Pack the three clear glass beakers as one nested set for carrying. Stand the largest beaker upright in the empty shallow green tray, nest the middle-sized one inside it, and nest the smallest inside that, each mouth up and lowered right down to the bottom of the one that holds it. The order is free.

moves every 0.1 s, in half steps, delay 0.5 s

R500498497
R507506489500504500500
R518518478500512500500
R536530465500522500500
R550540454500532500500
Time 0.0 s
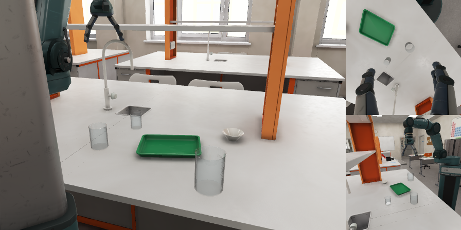C520 R435520497500600500410500455106t500437622i510562623m490562623e422473442

R557548446500536500500
R560552443502536499500
R560552443502536499500
R559552442500538500500
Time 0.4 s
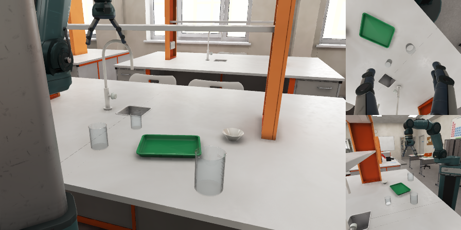C520 R436522495500600500409500459106t500437622i510562623m490562623e423472440

R560552443500538500500
R560550443500538500500
R560550443499538498500
R558552445499536498500
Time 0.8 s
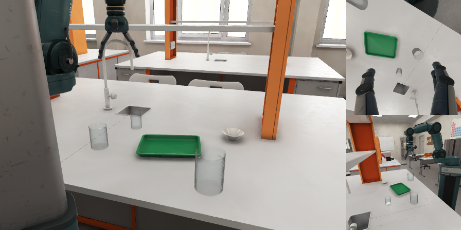C520 R451534483500600500401500487106t500437622i510562623m490562623e427470432

R558552445500536500500
R558552445500538500500
R558552445499538498500
R558552445500536497500
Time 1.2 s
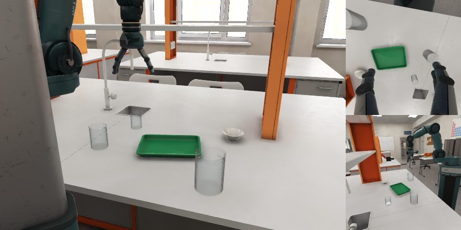C520 R464546471499600500401499517106t500437622i510562623m490562623e432470427

R558550445502536499500
R558548445500538500500
R558548445499538498500
R558548445499538498500
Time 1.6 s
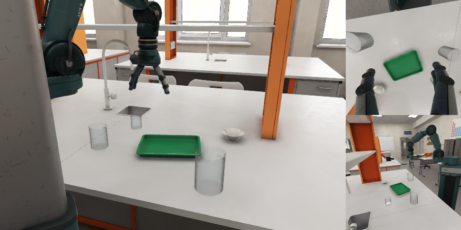C520 R476557460499600500409499541106t500437622i510562623m490562623e441472425

R558544445499538498500
R558542445499536498500
R558538447500536497500
R555532450502534499500
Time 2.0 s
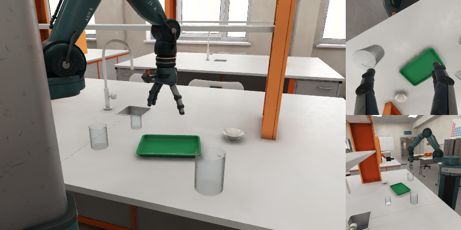C520 R492570447499600500427499568106t500437622i510562623m490562623e453475424

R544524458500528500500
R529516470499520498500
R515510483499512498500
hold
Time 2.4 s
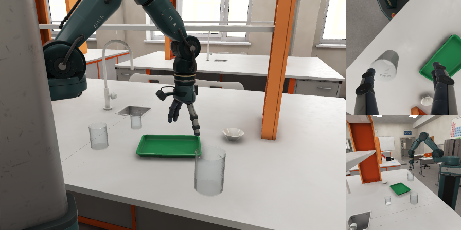C520 R505580435499600500449500586106t500437622i510562623m490562623e466482420

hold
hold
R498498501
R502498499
